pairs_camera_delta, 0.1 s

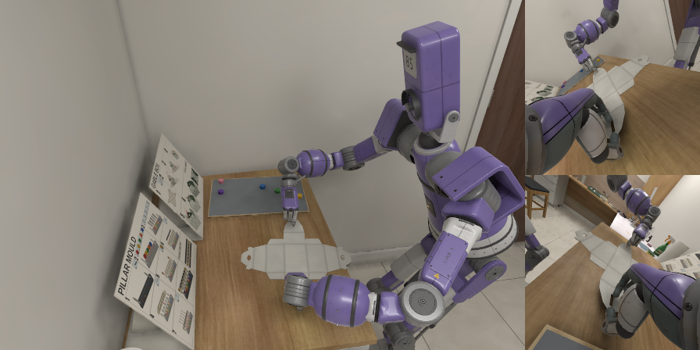R 120 184 1442, 3 88 47, -3 47 -88, 12, tips 18 27 107, 17 65 108, 6 44 74, -10 41 66. L 113 386 1129, 3 79 61, -2 61 -79, 13, tips 18 -26 108, 18 -65 107, 6 -44 74, -10 -40 66. Base. Camera 948, -3 -84 -54

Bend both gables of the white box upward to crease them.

R: position x=-1 y=-9 z=-16 rotation rx=-0.2 ry=-0.1 rz=+0.1 grip=-2 thumb thumb_x=-1 thumb_y=+2 thumb_z=-1 index index_x=+0 index_y=+0 index_z=+0 middle middle_x=+0 middle_y=+0 middle_z=+0 ring ring_x=+0 ring_y=+0 ring_z=+0 | L: position x=-1 y=-18 z=-2 rotation rx=+0.2 ry=+0.1 rz=+0.1 grip=-3 thumb thumb_x=-1 thumb_y=-4 thumb_z=-3 index index_x=+0 index_y=+0 index_z=+0 middle middle_x=+0 middle_y=+0 middle_z=+0 ring ring_x=+0 ring_y=+0 ring_z=-1 | base forward=+0 left=+0 turn_left=+0.0
